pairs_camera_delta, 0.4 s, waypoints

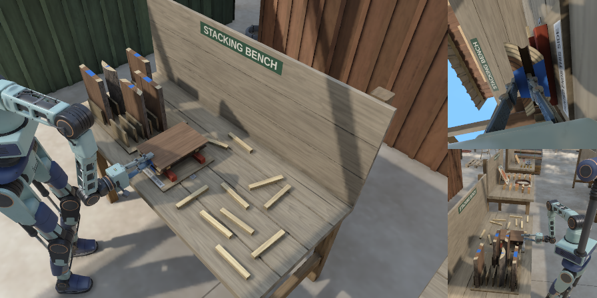R -316 44 1486, 73 -47 49, 0 72 69, 23. Base. Camera 1144, 1 -72 -69

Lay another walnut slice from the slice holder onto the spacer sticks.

position x=-1 y=+4 z=+2 rotation rx=+0.0 ry=+0.1 rz=+0.0 grip=+10 | base forward=+0 left=+0 turn_left=+0.0
